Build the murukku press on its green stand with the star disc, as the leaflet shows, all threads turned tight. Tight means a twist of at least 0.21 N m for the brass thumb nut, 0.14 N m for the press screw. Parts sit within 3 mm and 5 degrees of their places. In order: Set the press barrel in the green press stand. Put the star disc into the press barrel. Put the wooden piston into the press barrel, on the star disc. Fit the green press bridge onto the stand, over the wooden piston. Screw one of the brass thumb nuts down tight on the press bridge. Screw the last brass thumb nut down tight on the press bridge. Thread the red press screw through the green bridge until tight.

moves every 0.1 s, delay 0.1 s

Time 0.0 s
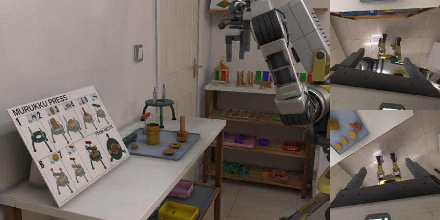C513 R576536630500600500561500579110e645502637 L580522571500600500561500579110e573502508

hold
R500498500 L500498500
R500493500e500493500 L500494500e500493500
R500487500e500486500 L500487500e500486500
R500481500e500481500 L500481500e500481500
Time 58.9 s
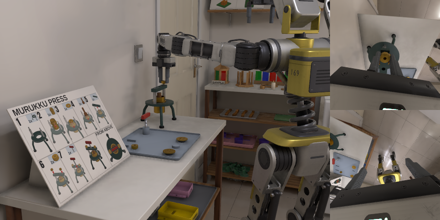C513 R615498685500600500596500528110e674463649 L500572699500600500584500446026e518521629

L500501499500542500500
L500501499500551500500
L500500499500553500500
L500500499500554500500
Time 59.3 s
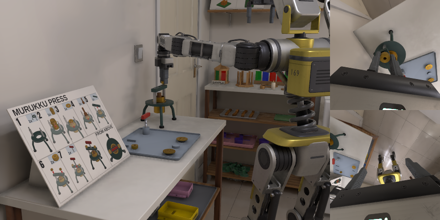C513 R615498685500600500596500528110e674463649 L500572699500600500530500405026e518521629

L500500500500554500500
L500500500500554500500
L500500500500554500500
L500500500500553500500
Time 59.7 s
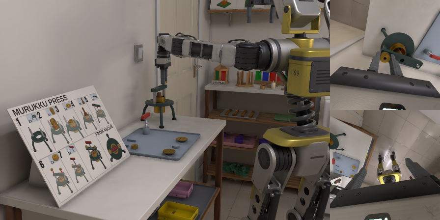C513 R615498684500600500596500528110e674463649 L500572699500600500453500412026e518522629

L500500500501553500500
L500499500501554500500
L500499500500554500500
L500499500500554500500
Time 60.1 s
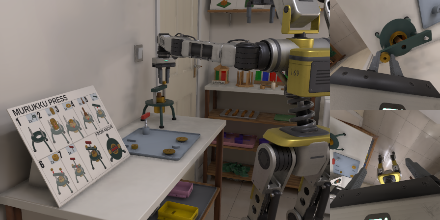C513 R615498684500600500596500528110e674463649 L500572699500600500404500472026e518522629

L500499500500554500500
L500499500500553500500
L500499500500553500500
L500498500500554500500
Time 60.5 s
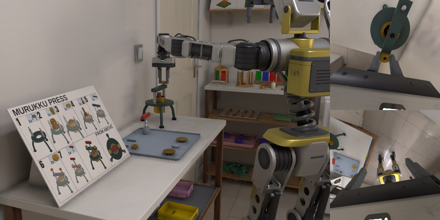C513 R615498685500600500596500528110e674463649 L500572699500600500412500548026e518522629

L500498500500554500500
L500498500500554500500
L501498500500554500500
L501498500500554500500
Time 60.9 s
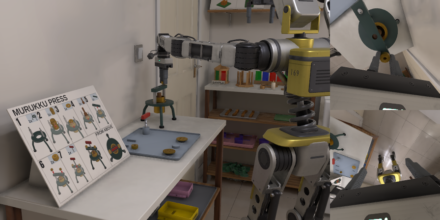C513 R615498685500600500596500528110e674463649 L500572699500600500473500596026e518522629

L501497500500553500500
L501497500500553500500
L501497500500554500500
L501497500500554500500
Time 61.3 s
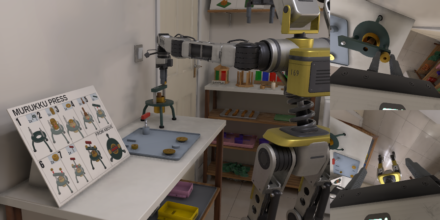C513 R614498685500600500596500528110e674463649 L500572699500600500550500587026e518523629

L501497500500550500500
L501497500500532500500
hold
hold
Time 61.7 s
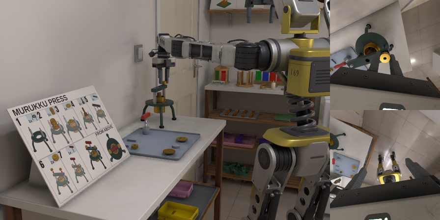C513 R614498685500600500596500528110e674463649 L500572699500600500584500554026e518523629

hold
L500497499500493500510
L500497499500482500509
L500499499500466500500e500496499
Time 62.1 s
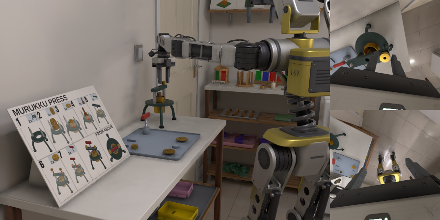C513 R615497684500600500596500528110e674463649 L500571699500600500577500564035e518522629

L500502500500452500500
L500501500500445500500
L500500499500443500500
L500500499500443500500
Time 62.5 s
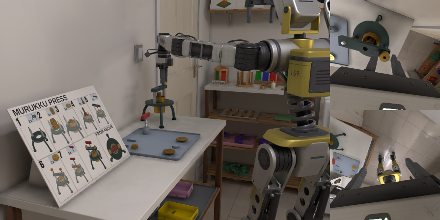C513 R615498684500600500596500528110e674464649 L500572699500600500512500599035e518522629

L500501500500444499500
L500501500500444499500
L500501500500443500500
L500500500500443500500
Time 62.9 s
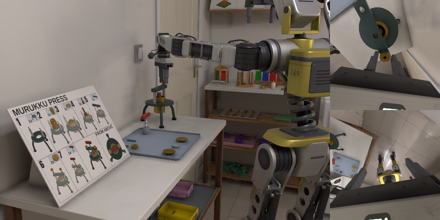C513 R615498684500600500596500528110e674464649 L500572699500600500434500575035e518522629

L500500500500444500500
L500500500500444500500
L500501500500443500500
L500501500500443500500
